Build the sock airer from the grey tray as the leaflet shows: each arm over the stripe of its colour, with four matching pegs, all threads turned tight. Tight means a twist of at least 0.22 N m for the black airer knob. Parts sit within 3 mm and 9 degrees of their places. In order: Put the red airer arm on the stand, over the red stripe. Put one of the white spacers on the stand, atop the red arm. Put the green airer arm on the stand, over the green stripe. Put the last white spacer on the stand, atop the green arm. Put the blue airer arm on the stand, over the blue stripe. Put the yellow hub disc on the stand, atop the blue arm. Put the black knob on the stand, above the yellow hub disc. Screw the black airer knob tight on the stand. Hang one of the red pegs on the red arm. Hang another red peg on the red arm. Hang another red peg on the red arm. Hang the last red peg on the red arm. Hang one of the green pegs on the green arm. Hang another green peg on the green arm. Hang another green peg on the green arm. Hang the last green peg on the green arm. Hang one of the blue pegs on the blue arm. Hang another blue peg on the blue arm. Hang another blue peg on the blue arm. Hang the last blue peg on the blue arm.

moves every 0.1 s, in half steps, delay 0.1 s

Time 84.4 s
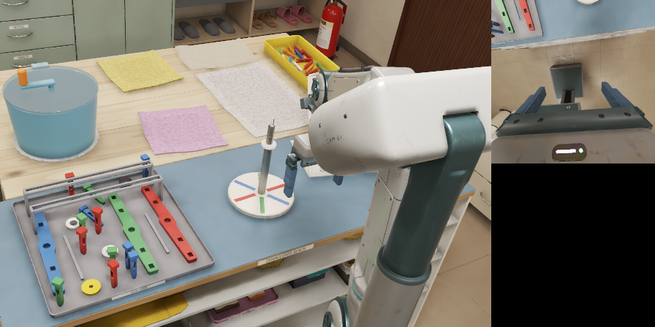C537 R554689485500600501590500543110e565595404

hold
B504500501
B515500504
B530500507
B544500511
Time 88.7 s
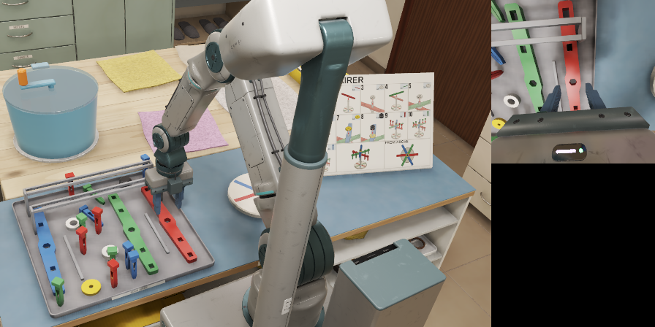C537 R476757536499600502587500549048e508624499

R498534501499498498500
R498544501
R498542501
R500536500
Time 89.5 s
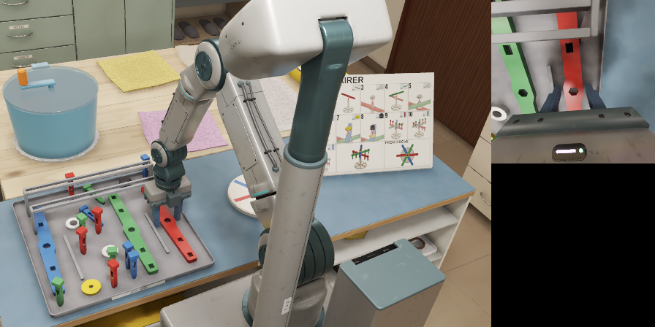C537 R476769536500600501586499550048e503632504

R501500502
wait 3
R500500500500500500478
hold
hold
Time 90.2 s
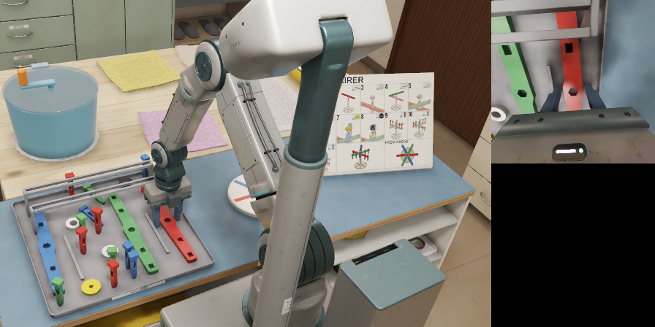C537 R476769536500600501586499550038e503632504

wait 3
R499492496
R500484488
R498474475497496499500
R495470460496492498500
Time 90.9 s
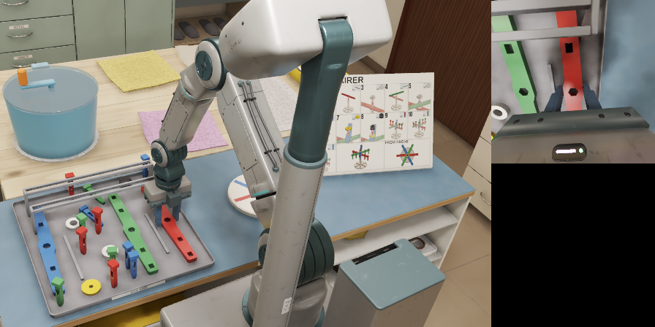C537 R476767534500600501586499550038e504629502

R495464446493492497500
R501458432491494497500
R516450430486502493500
R534446435483510489500
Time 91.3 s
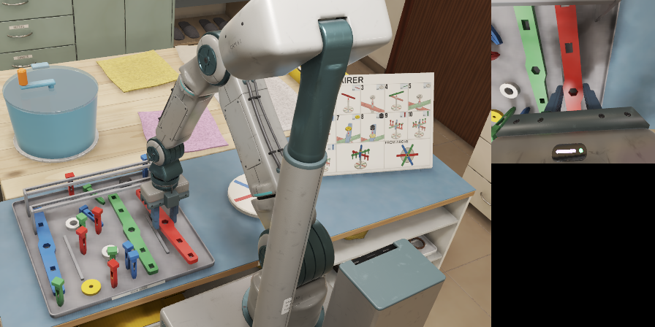C537 R475760524502600497584500554038e505624497

R543440453486518490500
R547434474491524494500
R550418500503532498500
R555402522517538501500
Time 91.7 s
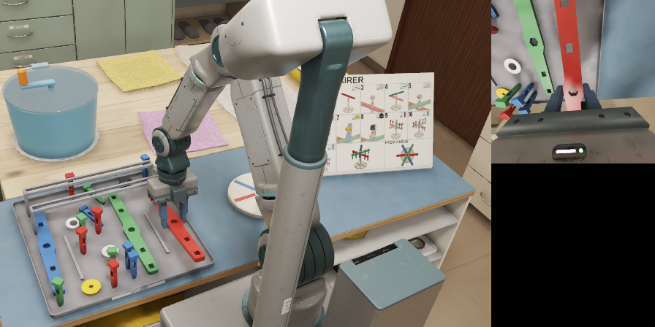C537 R484746514506599488591500542038e515611485

R556388542527544501500
R558386555532550501500
R562392569527556501500
R568400578520560501500
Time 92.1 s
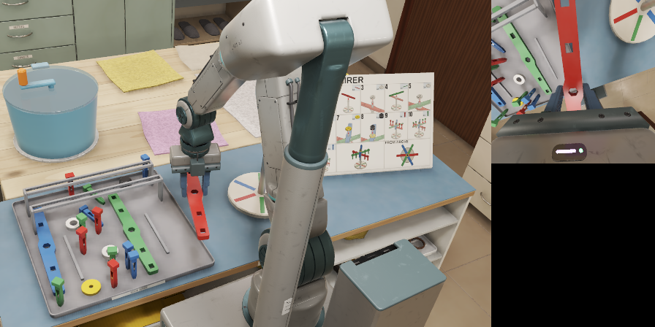C537 R496723523503600505599496510038e526600466

R572410584511564502500
R574418591506566506500
R574426595501570509500
R577434596498570511500
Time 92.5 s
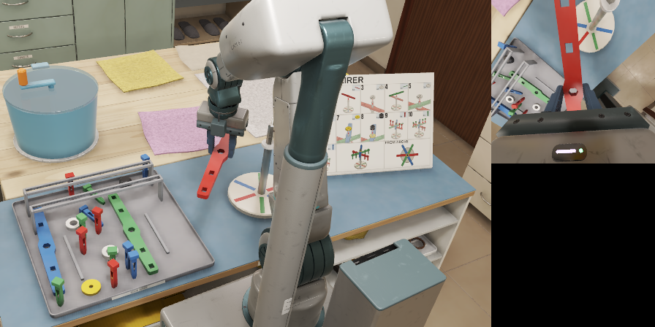C537 R509707539504599511595499470038e531599463

R581448598496570512500
R584462596496566512500
R580484586494554509500
R574504573493542504500
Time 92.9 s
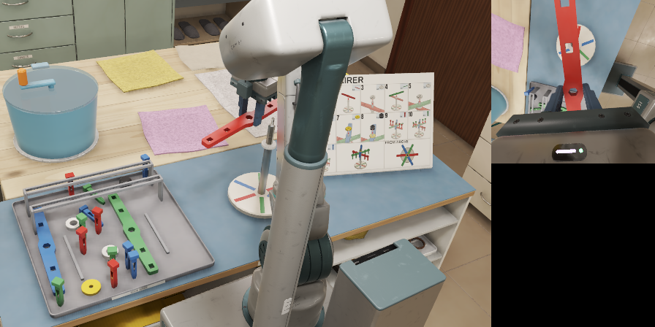C537 R528695561500600507565505424038e533603477

R557520551494526502500
R542524532493514500500
R522516515
R509508506
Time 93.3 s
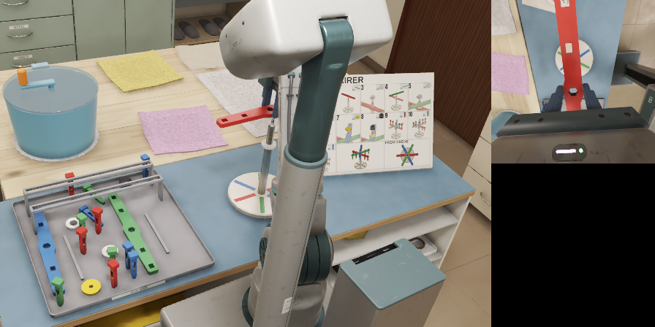C537 R539699570499600501551501414038e533608488

hold
hold
hold
hold
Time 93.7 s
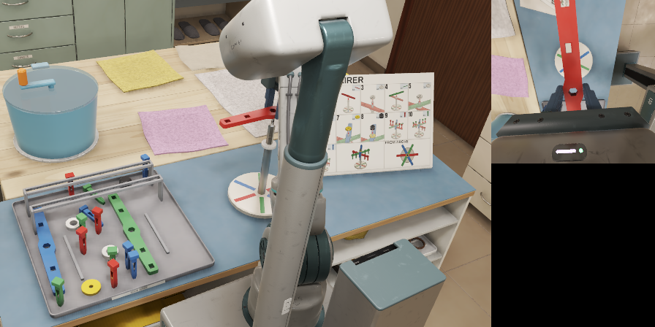C537 R539699571499600501551501414038e533608488

hold
R503510501501500497500
R506522501
R504532502501502497500
R501534502
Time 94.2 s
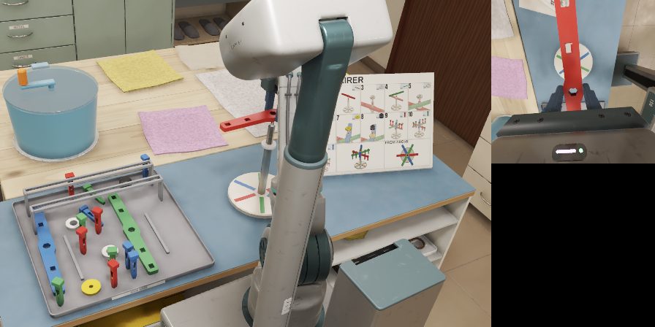C537 R540703571501600502551501414038e533609489

R500528500
R500520500
R500516500
R500518500
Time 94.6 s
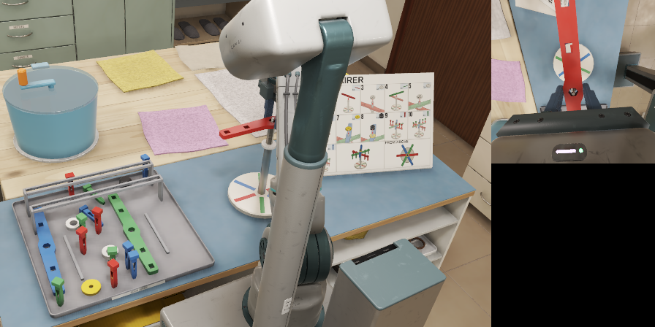C537 R540708571501600502551501414038e532610490

R500524500
R500532500
R498544501
R497552499
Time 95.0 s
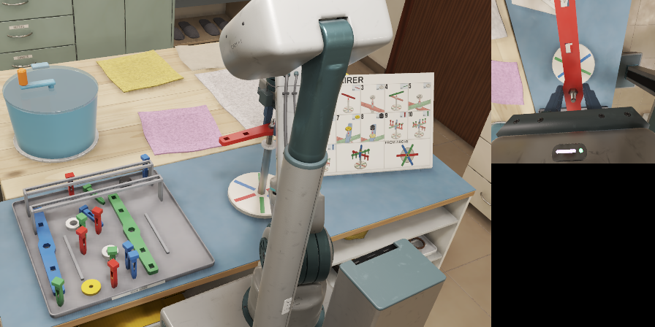C537 R540715571501600501551501414038e532612493

R497548499
R497534499
R497516499
hold
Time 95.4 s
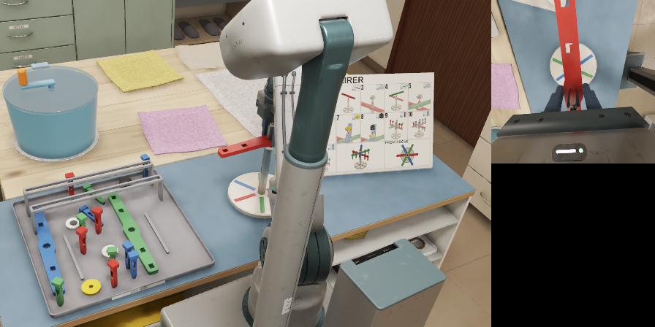C537 R540722571502600502551501414038e532614496

hold
R498500501500498500511
hold
R498500501500500500500
hold
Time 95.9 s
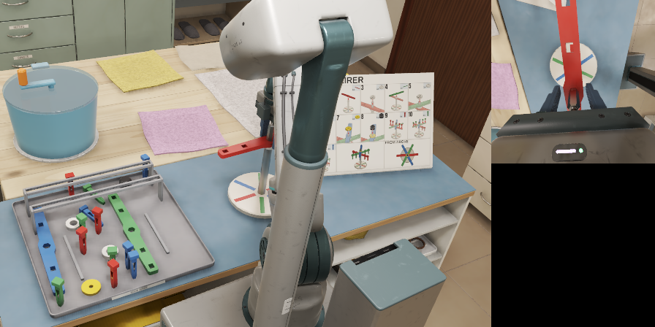C537 R540722571502600501551500414049e531615497

hold
hold
R495488496
R490472492500498500500
R478454485500496500500
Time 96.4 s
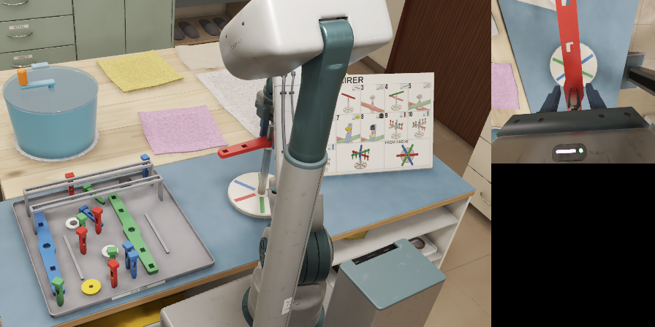C537 R539721571501600501551501414049e531613495

R469444478500494500500
R459440474500494500500
R457446471500490500500
R448462465498480501500
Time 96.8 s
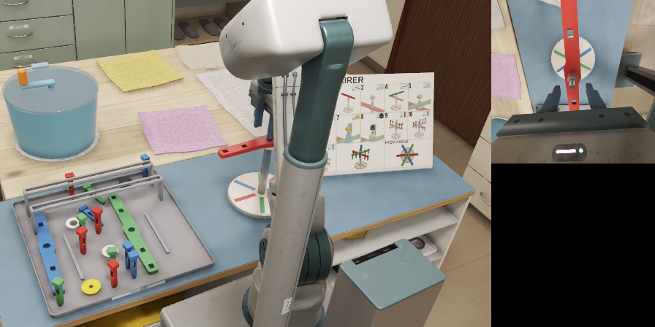C537 R533710566501600502555501416049e530608486

R434478454498470501500
R418498441498454501500
R407516432500442500500
R402532428500434500500
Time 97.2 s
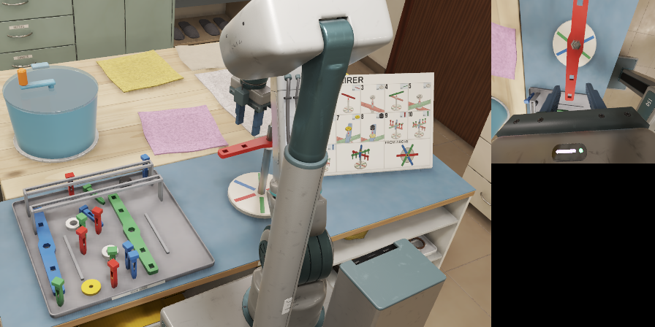C537 R518706556500600501574501433049e528604478

R401542426500430500500
R401550426498428501500
R404556426500428500500
R407560427500428500500
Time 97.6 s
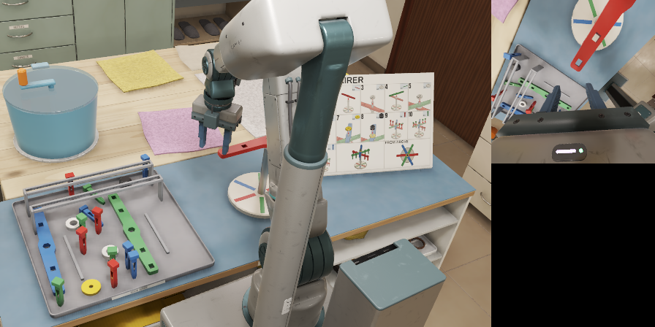C537 R498715541500600501597500477049e524603475

R408562429500428500500e471512514
R407564432500430500500
R408566433500434500500
R407566434500436500500
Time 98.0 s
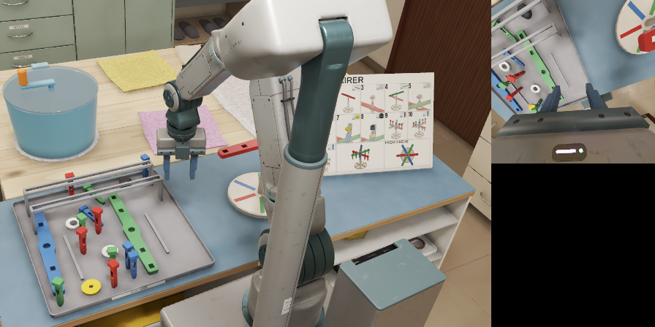C537 R478729526500600501596500528049e516607478

R407568434500440500500
R409572438500444500500
R412574443500450500500
R419570453500460500500
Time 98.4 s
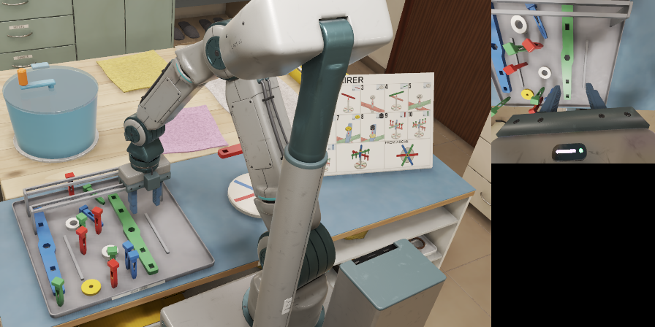C537 R459743513500600501576499565049e501615483

R430562462500470500500
R446550473499480503500
R464538481499488503500
R482520490
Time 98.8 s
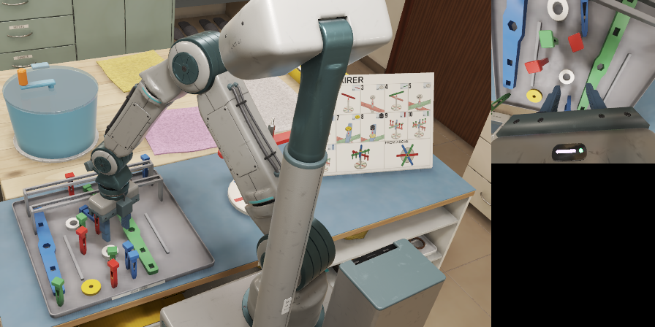C537 R446756506500600501562500579049e490624485

R492506495
R497500499
hold
hold
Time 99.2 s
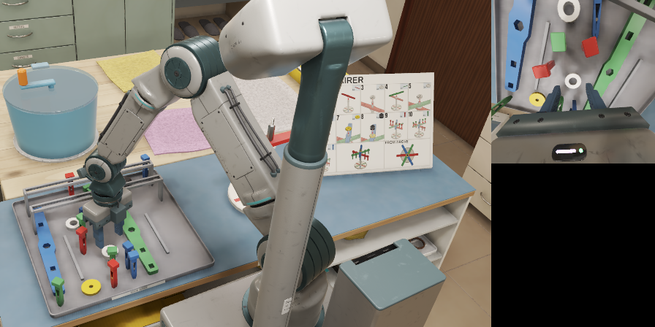C537 R444757505499600501561500579049e489625485

hold
hold
R501518502
R500536500
R498546501
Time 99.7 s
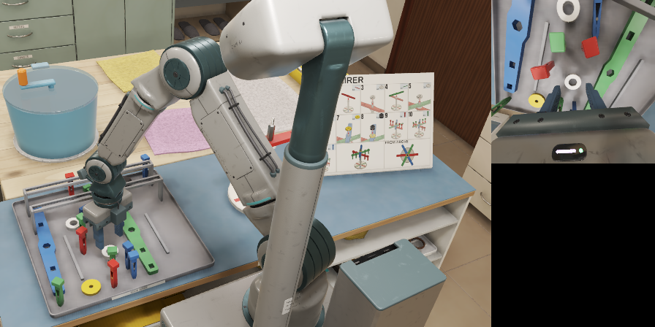C537 R444761505499600501561500579049e488627486

R498542501
R500534500
R500526500
R500514500
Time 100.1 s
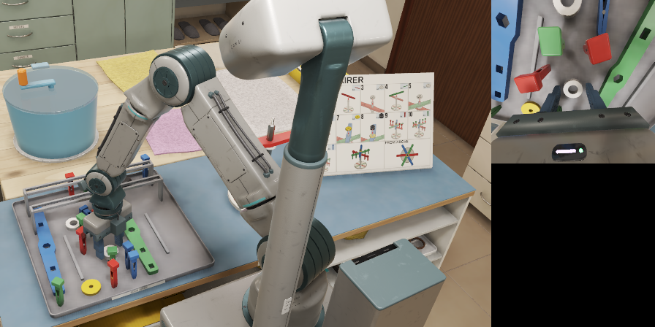C537 R444768505499600501561500579049e484632488

R501506502
hold
hold
hold
R500498500500500500478
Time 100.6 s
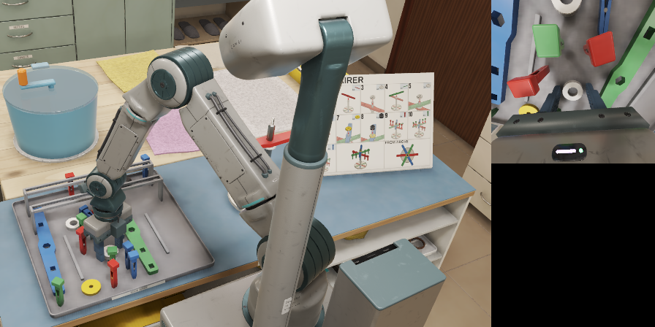C537 R444769505499600501561500579049e483632488

hold
hold
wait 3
R508484505500504500500
R515464512500508500500
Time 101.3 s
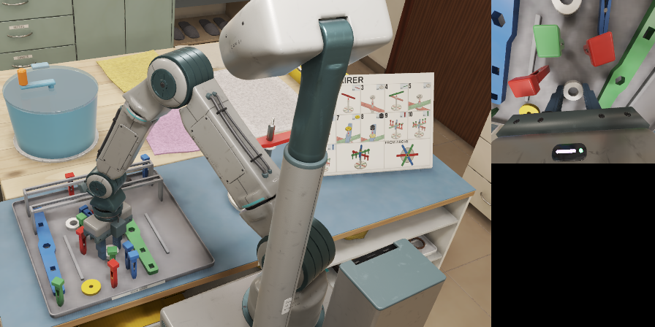C537 R444768505499600501562500579037e484631488

R527442523500514500500
R538430533498518501500
R556422545500522500500
R572420551499526498500
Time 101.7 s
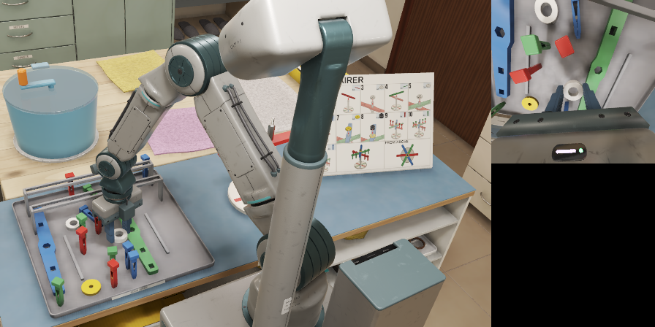C537 R450756511499600501569500572037e491625487

R582420556501528497500
R588422557501530497500
R592422560502528499500
R593424559500528500500
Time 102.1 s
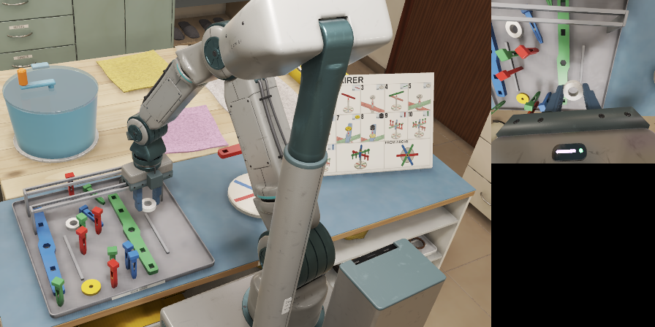C537 R469738524500600502584499555037e511611483

R594428560500528500500
R593430559500528500500
R593430559500528500500
R595430557499526498500
